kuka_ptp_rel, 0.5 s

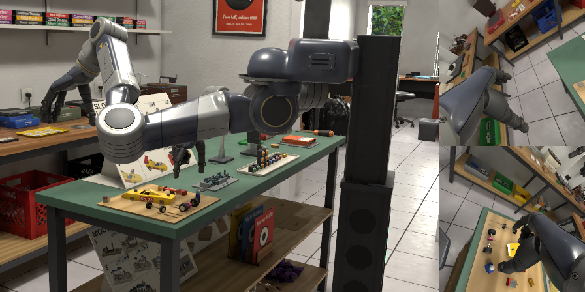R joints 57 64 -85 120 74 -68 -7, 379 -78 109, 1 3 -100, 42 91 3, 55, tips 15 -1 124, 15 94 125, 6 44 75, -10 40 66, -21 39 60. L joints 32 83 -53 86 51 -98 37, 585 176 276, 0 0 -100, -100 0 0, 96, tips 15 12 123, 21 -106 124, 4 -106 125, -13 -107 122, -28 -104 102. Torso joints 593. Base. Camera -180 1237 499, 33 -92 -21, -94 -34 4

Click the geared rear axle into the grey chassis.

R: PTP_REL {A1 -2.85, A2 -3.90, A3 -5.76, A4 -4.43, A5 1.86, A6 3.06, A7 -14.36}
